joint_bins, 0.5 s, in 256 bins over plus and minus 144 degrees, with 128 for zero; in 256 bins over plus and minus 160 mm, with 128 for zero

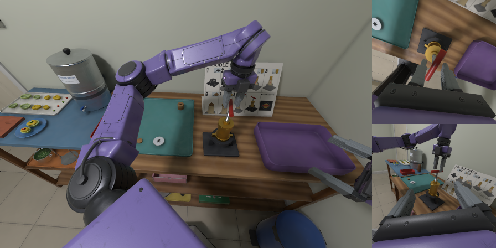R joints 138 53 32 112 53 -57 56, 481 -80 293, 6 100 -7, 94 -3 35, 94. L joints 107 45 94 90 52 134 48, 525 214 271, 1 0 -100, 77 -63 0, 36. Torso joints 657. Base. Camera 108 53 612, 49 46 -74, 69 -73 0

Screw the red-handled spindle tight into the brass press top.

128 128 128 128 128 128 128 255 127 128 128 129 128 127 129 96 127 128 128 128
